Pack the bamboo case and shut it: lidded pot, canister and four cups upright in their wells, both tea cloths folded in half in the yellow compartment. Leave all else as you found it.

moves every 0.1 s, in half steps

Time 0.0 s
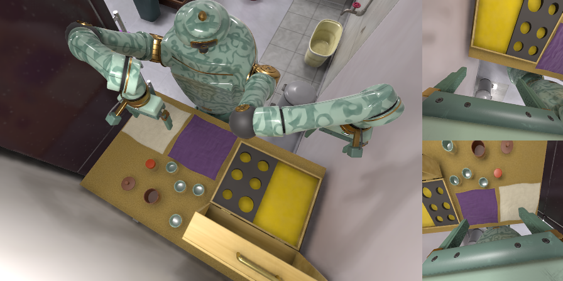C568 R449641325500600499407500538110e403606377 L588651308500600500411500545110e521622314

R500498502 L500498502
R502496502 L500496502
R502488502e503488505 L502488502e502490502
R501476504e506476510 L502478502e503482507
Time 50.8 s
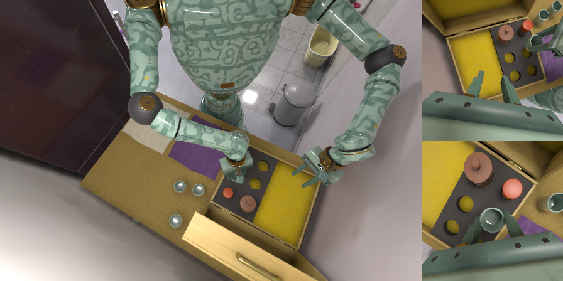C568 R523701291508596473405499468048e453616322 L572674284466591478445500583038e624616359

R606498476
R597500476498498498500
R569510483
R537520490498498500500
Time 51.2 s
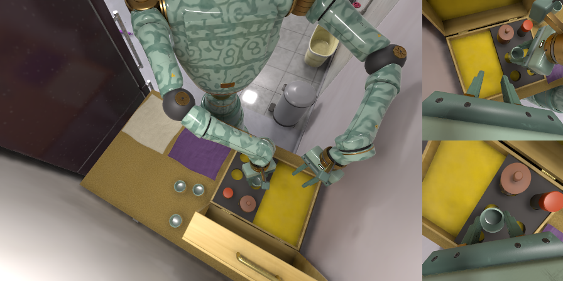C568 R540702287509596473405500468048e474620327 L572674284466591478445499583038e624616359

R511516494
hold
R498500500
hold
hold
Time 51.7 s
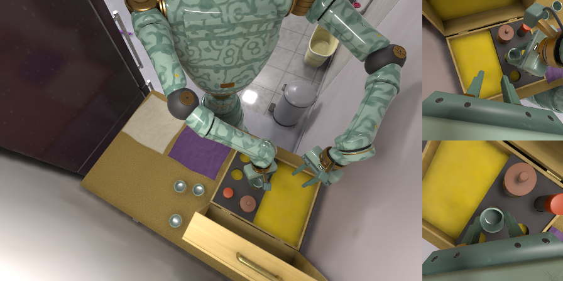C568 R542704286509596472406499467048e477622329 L572674284466591478445499583038e624616359

R500504500
R498508500
R498510502
R498510500
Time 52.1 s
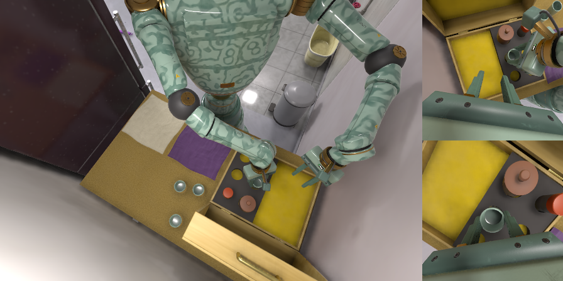C568 R542706286509596472406499467048e477623330 L572674284466591478445499583038e624616359

R500510500
R500510500
R500510502
R498510502
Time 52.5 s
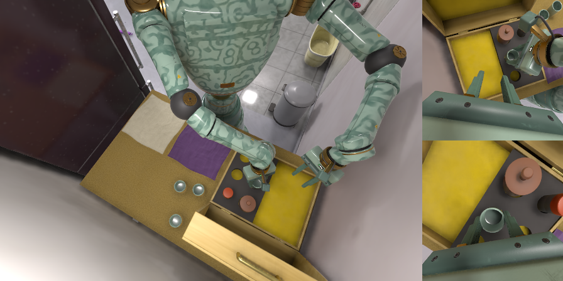C568 R542708286509596472406499467048e478625331 L572674284466591478445499583038e624616359

R500510500
R500510500
R500510500
R500510502
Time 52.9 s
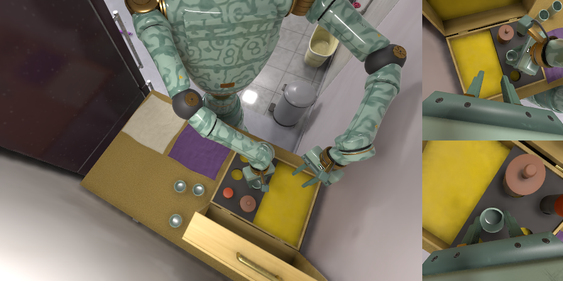C568 R542711286509596472406499467048e479626332 L572674284466591478445499583038e624616359

R500510502
R500510500
R500510500
R500498500
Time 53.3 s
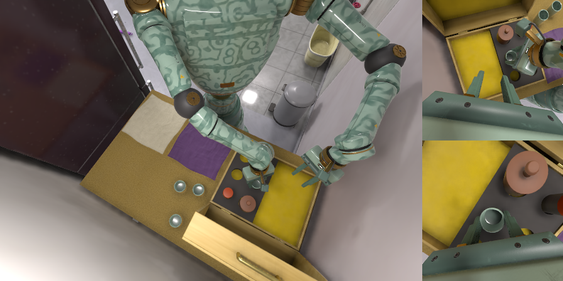C568 R542712286509596472406499467048e480628333 L572673284466591478445500583038e624616359

hold
hold
hold
hold
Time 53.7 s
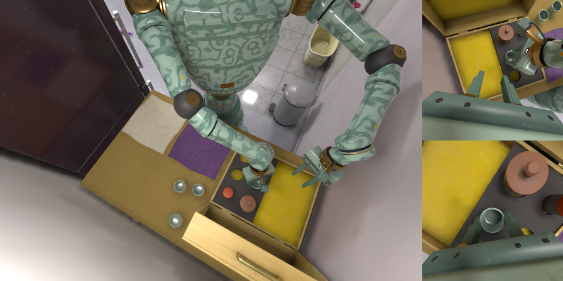C568 R542712286509596472406499467048e480627333 L572674284466591478445499583038e624616359

hold
R500500500500500500511
hold
R500498502
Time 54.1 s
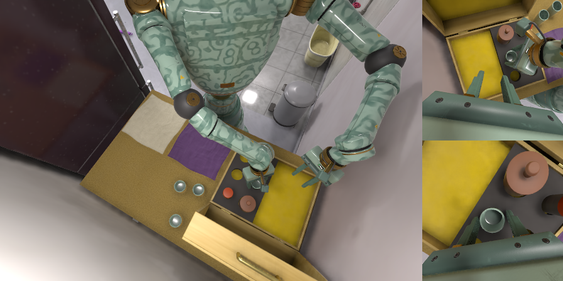C568 R542712286509596472406499467059e480627333 L572674284466591478445499583038e624616359

R500484502
R498464500
R496438499
R492416500
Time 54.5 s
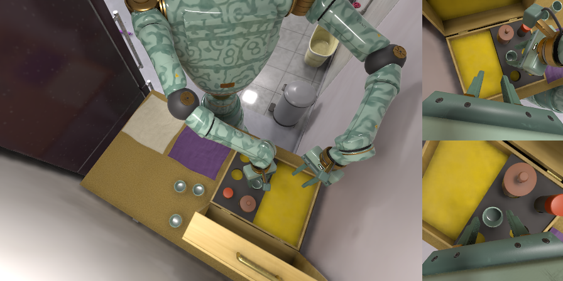C568 R541702286509596472406499467059e477622329 L572674284465591478445499583038e624616359

R463422500504500501500
R428446501506498501500
R402472501508498502500
R391490501507498504500
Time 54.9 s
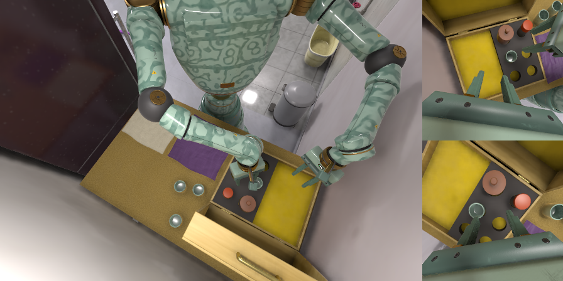C568 R525692286509597476406500466059e461611322 L572674284465591478445499583038e624616359

R389498500507498504500
R391502501509500504512
R389502502509500504500e409494505
R389502502507498504500
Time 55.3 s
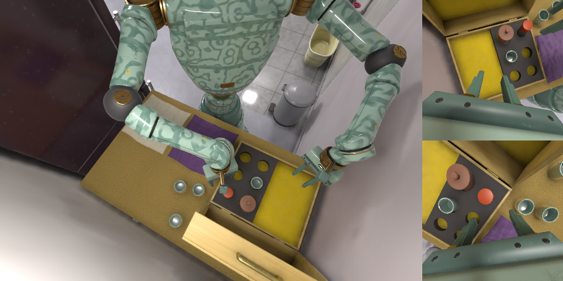C568 R502692286507598482406500465071e440608321 L572674284465591478445499583038e624616359

R389500502507498504500
R389500500509498504500
R391500501509498504500
R391500501507498504500
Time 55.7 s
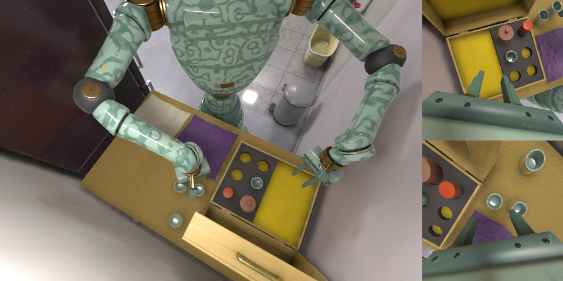C568 R478692287505599487407500464071e422606326 L572674284465591478445499583038e624616359

R398510500508500502500
R408522500508500502500
R434534500
R470538497502500502500
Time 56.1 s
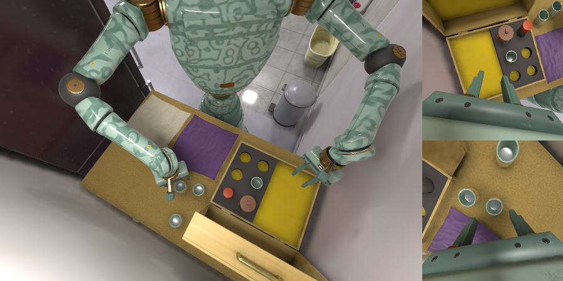C568 R461698287504600492407501464071e411606331 L572673284466591478445499583038e624616359

R494528499
hold
R500500500
hold
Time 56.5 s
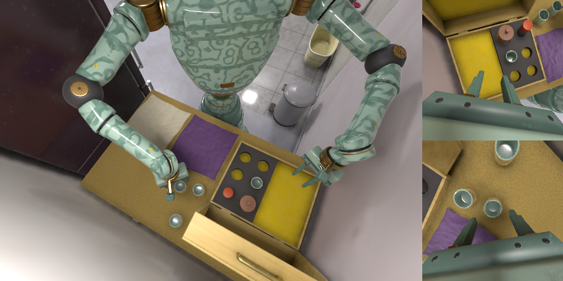C568 R461701286503600492407500464071e412609331 L572673284466591478445499583038e624616359

hold
hold
R500514498
R501532496
R501548494
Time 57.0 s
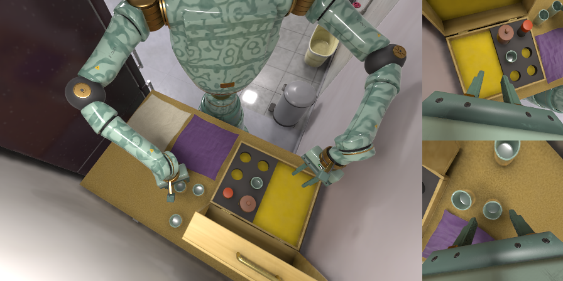C568 R461704286503600492407500464071e413611330 L572673284466591478445499583038e624616359

R504552493
R501548494
R501536496
R500518500
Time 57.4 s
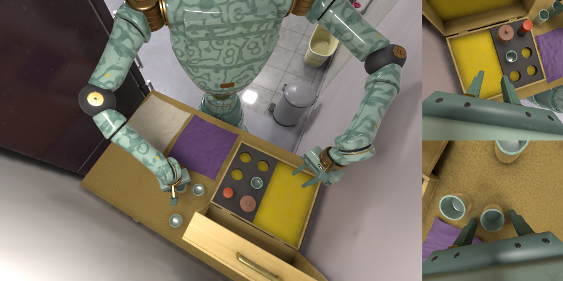C568 R461714284503600492407500464071e418617330 L572674284466591478445499583038e624616359

hold
hold
R500500502500500500469
hold
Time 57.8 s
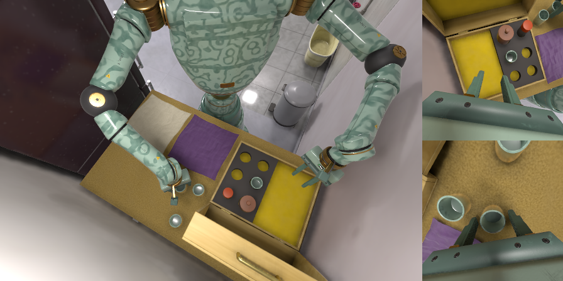C568 R461715284503600492407500464051e418618330 L572674284466591478445499583038e624616359

hold
R500498500
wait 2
R500496502
R500478502
